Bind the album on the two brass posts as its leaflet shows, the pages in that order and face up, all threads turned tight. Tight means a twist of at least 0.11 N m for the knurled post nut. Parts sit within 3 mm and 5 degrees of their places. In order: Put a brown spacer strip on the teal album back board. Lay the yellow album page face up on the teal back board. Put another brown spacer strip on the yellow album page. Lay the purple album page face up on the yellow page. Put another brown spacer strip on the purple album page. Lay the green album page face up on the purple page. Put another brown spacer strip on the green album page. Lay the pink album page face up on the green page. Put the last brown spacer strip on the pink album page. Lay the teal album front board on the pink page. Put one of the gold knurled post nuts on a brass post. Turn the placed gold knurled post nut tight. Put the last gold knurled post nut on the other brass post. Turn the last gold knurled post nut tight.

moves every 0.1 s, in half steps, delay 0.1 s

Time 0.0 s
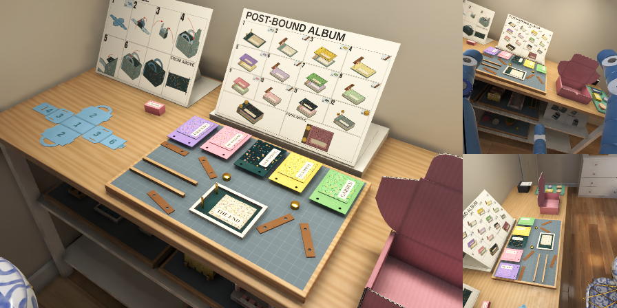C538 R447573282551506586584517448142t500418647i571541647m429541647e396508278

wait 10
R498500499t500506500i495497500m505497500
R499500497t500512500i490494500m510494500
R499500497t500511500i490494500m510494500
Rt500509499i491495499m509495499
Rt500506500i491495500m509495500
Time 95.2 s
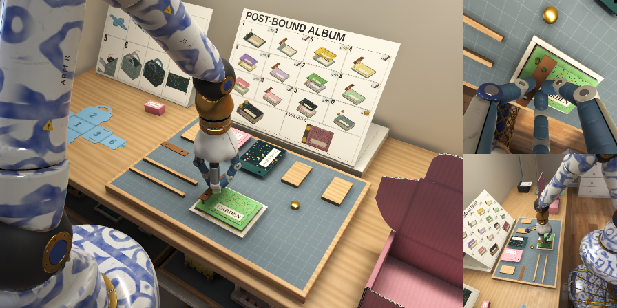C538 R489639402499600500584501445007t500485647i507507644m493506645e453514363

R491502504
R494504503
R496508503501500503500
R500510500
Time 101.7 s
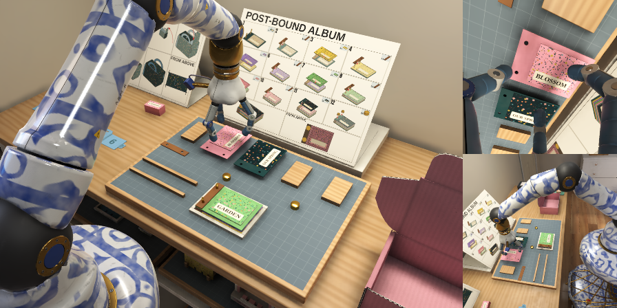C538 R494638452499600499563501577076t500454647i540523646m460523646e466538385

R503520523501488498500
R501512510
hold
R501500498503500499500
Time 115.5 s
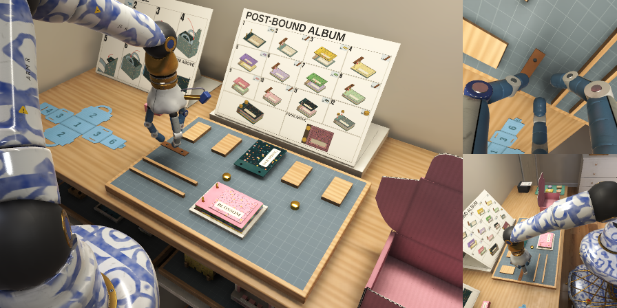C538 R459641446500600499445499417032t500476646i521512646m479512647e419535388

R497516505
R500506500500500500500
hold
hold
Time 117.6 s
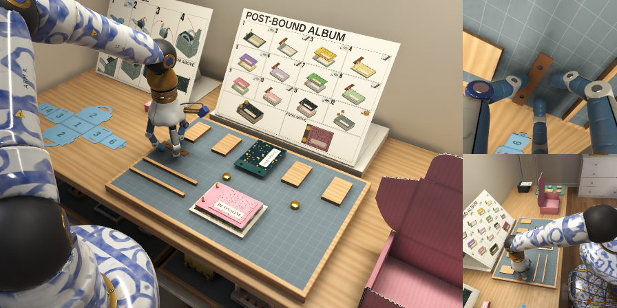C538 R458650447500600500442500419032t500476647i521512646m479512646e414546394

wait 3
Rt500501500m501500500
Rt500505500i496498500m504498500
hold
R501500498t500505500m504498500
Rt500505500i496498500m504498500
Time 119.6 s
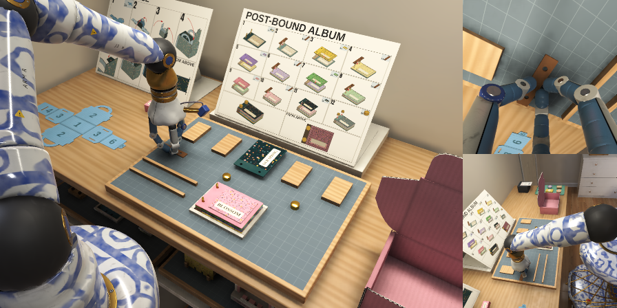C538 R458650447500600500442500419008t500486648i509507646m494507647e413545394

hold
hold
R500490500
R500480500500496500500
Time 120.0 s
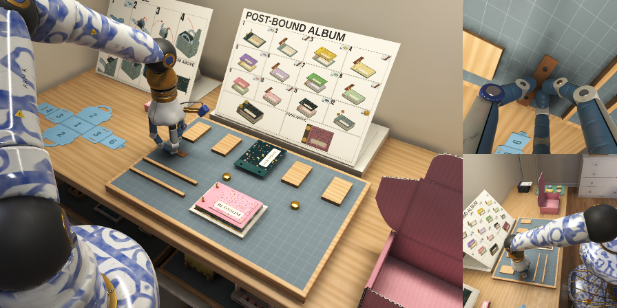C538 R458650447500600500442500419006t500486648i508507646m495507646e413545394

R501464498500486500500
R503452495500474500500
R512448482500460500500
R524454465500450500500
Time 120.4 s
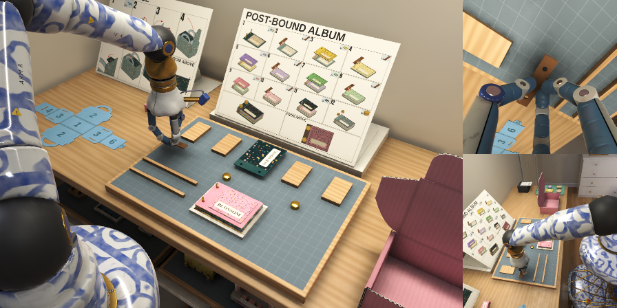C538 R459641446500600500453500412006t500486648i508507646m495507646e414541391

R536472447500442500500
R542490437498440499500
R546500434498440499500
R546504434498440499500
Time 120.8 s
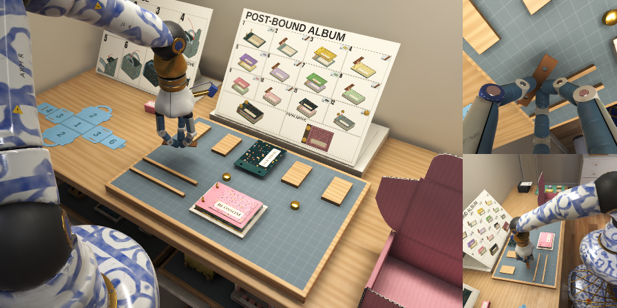C538 R467636435500600501494501400006t500486648i508507646m495507646e420531384

R547504432498440499500
R545502431498440499500
R544502433500440500500
R546504434500440500500
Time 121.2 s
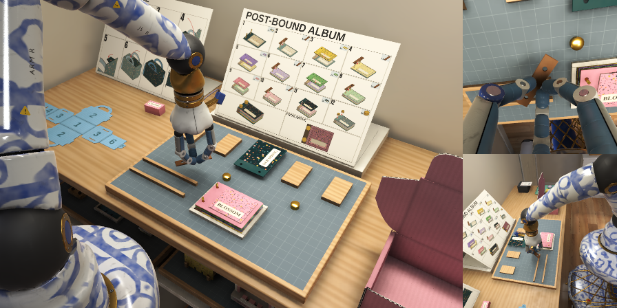C538 R478637419500600501543501410006t500486648i508507646m495507646e432522377

R546504434498440499500
R542502437498444499500
R536502444498452499500
R530502455498462499500
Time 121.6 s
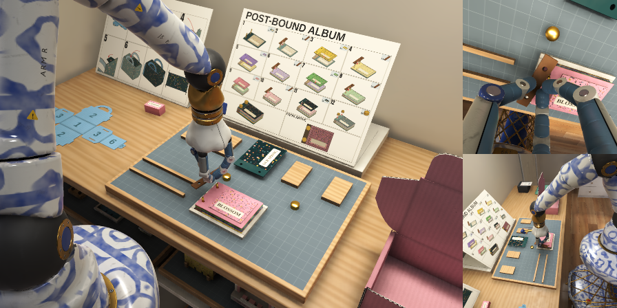C538 R487638406500600501576501434006t500486648i508507646m495507646e442517371

R522502469498476499500
R514502478500486500500
R506500490
R502500497
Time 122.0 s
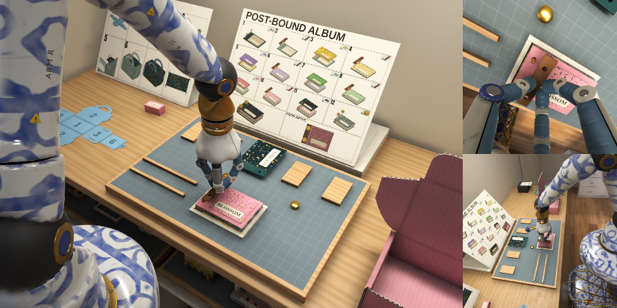C538 R491638401500600501583500445006t500486648i508507646m495507646e445516369

hold
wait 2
R496498503
R494498503
R491500504
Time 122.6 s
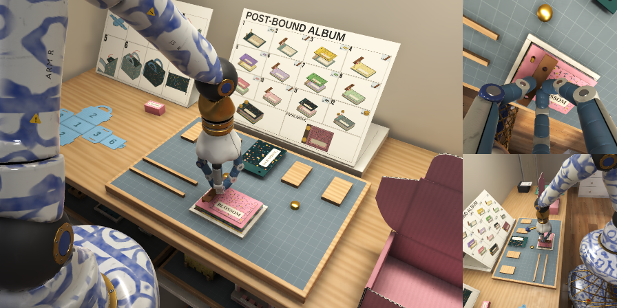C538 R491638401500600501583500444006t500486648i508507646m495507646e445516369

R491500504
R490500506
R491500504500502500500
R491502504
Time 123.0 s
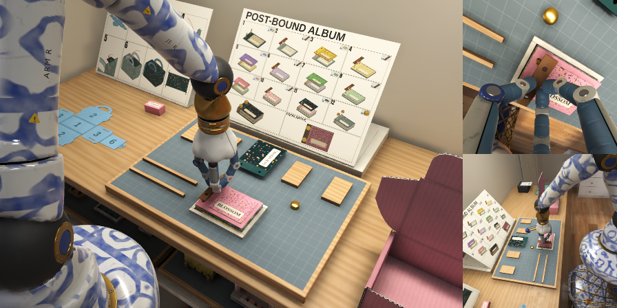C538 R489638402500600501583500444006t500486648i508507646m495507646e444516369

R494504503
R495506502
R497508501
R500510500
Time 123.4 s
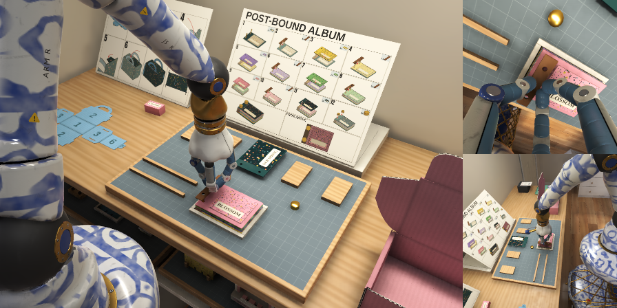C538 R487639403500600501583500444006t500486648i508507646m495507646e443517369

R500510500
R500510500
R500510500
R500510500
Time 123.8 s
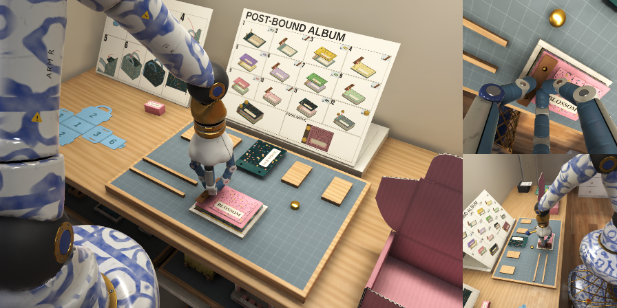C538 R487642403500600501583500444006t500486648i508507646m495507646e444518371

R500510500
R500500500
hold
hold
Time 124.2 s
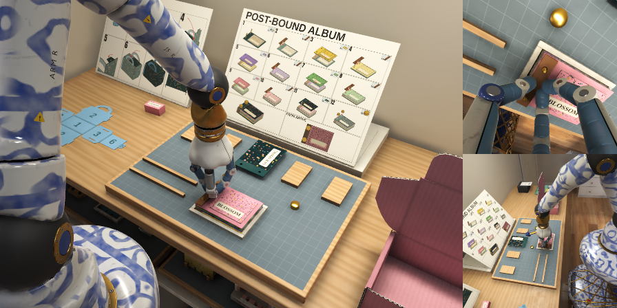C538 R487643403500600500583500444006t500486648i508507645m495507646e444518372

hold
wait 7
R500498500
R498498499
hold
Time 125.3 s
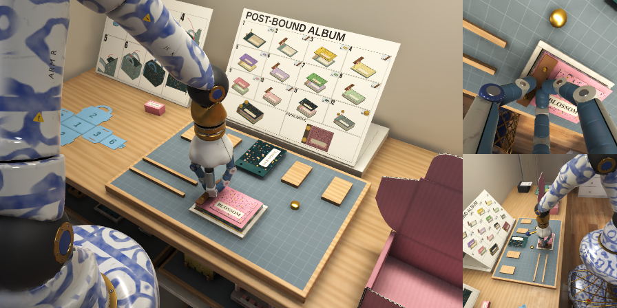C538 R487643403500600501583500444006t500486648i508507645m495507646e444518371

hold
R500504500
R500508500
R501510498
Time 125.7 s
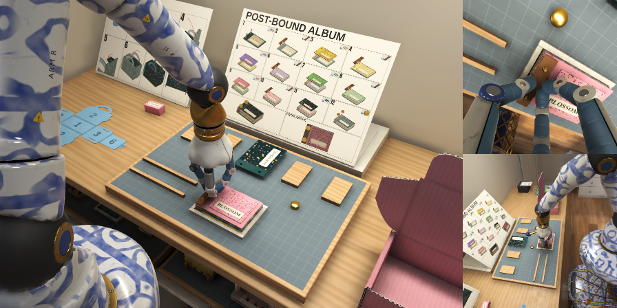C538 R487643403500600501583500444006t500486648i508507645m495507646e444518371

R501508498
R500504500
R500498500
hold
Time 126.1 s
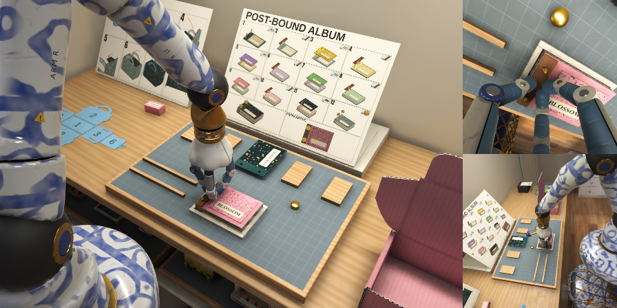C538 R487644403500600501583500444006t500486647i508507645m495507646e445519372

R500500500
hold
hold
hold
Rt500504498i500498499m500496499
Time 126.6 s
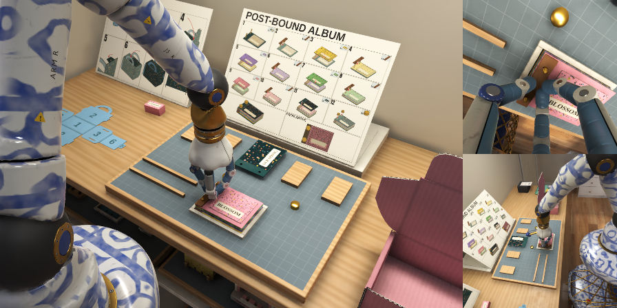C538 R487644403500600501583500444006t500486647i508507645m495507646e444519372

Rt500482502i519508504m480508504
Rt500464502i537519504m461519504
R501500498t500453499i540522501m459522501
R504500497t500467497i539525497m461524497
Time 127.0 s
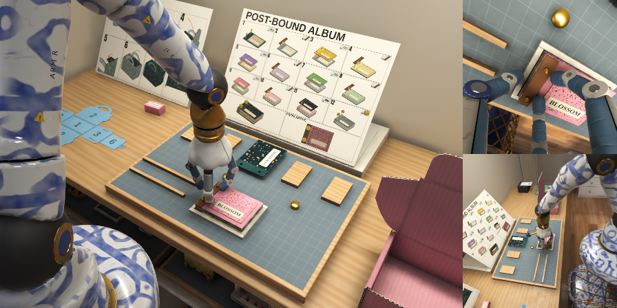C538 R486644403500600501583500444050t500460650i528512649m474512649e444518372

Ri534524494m464525493
Ri514510497m479517495
Ri500501500m497503499
Ri494497502m506497502
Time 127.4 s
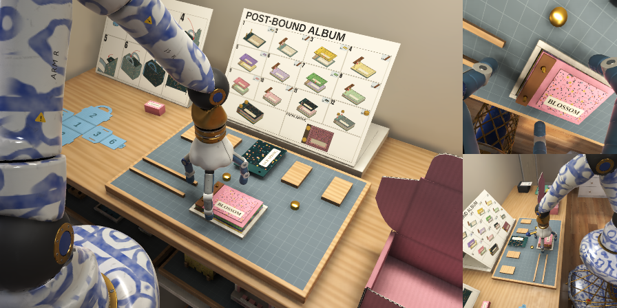C538 R487644403500600501583500444122t500436647i561535645m437536644e445518372

hold
hold
hold
R501498498
hold
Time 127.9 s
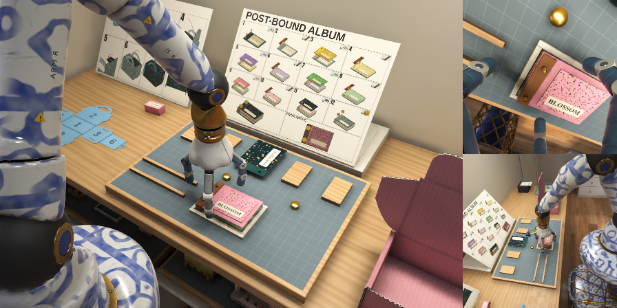C538 R487644403500600501583500444113t500436647i556533647m444533646e444518372

R503494499
R503490499
R500482500500498500500
R500474500500492500500
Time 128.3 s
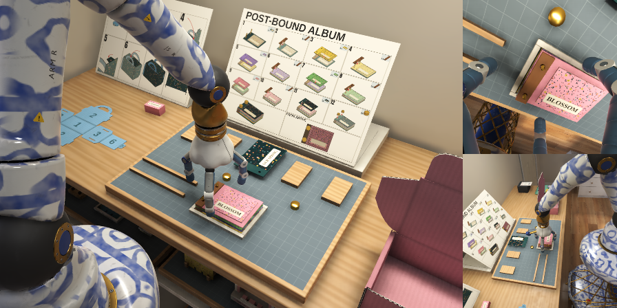C538 R487642402500600501583500444113t500436647i556533647m444533646e444518371

R503470504500484500500
R509468509497474501500
R514476517497468501500
R520484525500462500500
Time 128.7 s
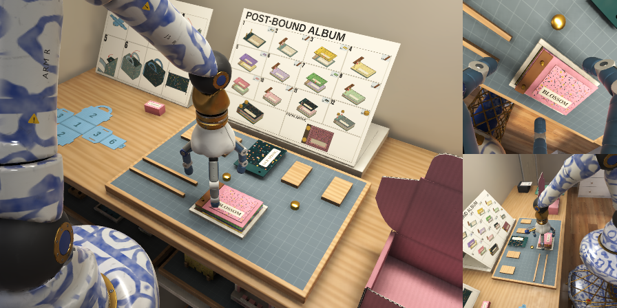C538 R489635404500600500591500459113t500436647i556533647m444533646e444516368

R524494532500460500500
R527498533500460500500
R527502533500458500500
R528502532500460500500
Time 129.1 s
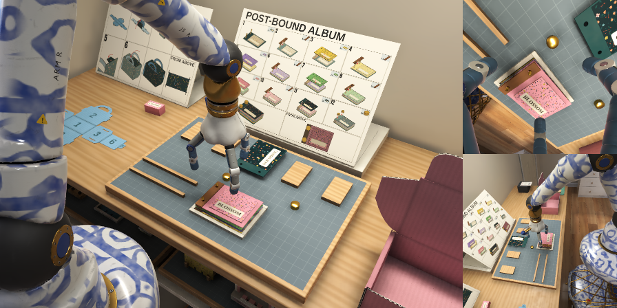C538 R494635411500600500599500489113t500436647i556533647m444533646e448518371

R525502533500460500500
R527502533500460500500
R527502533500460500500
R527502533503460499500
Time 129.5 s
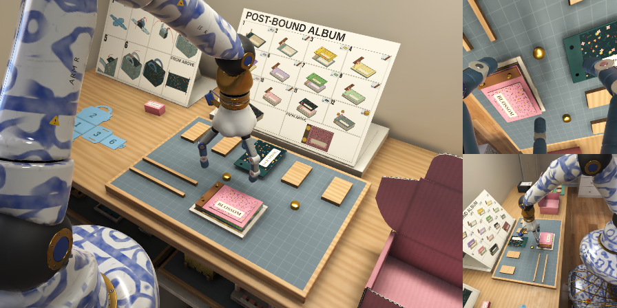C538 R499635418499600499599501515113t500436647i556533647m444533646e452521374

R525502533503460499500
R525502533500460500500
R527502533500460500500
R528502532500460500500
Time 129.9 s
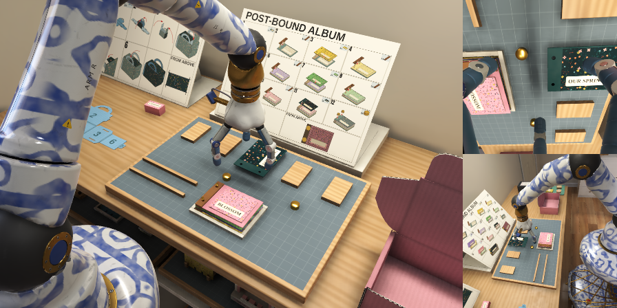C538 R505636425499600499590501544113t500436647i556533647m444533646e458526377

R526504531501458498500
R525508533501460498500
R523514529502462501500
R519520524502464501500
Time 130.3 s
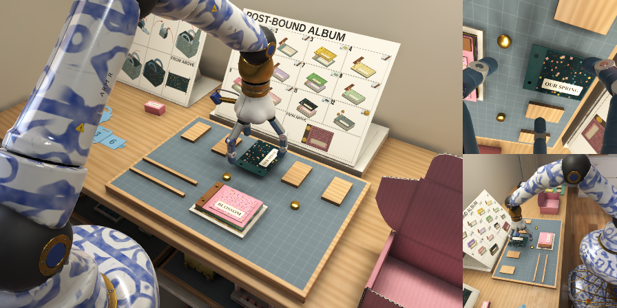C538 R511638433499600499570501571113t500436647i556533647m444533646e465533381

R515524518501470498500
R511526513501478498500
R507526508500486500500
R506518506
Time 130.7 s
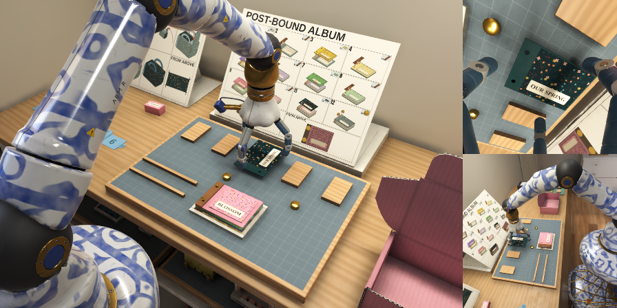C538 R513642436500600499558501582113t500436647i556533647m444533646e468536383

R501510503500498500500
hold
R500500500
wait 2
R500502500
R503506499
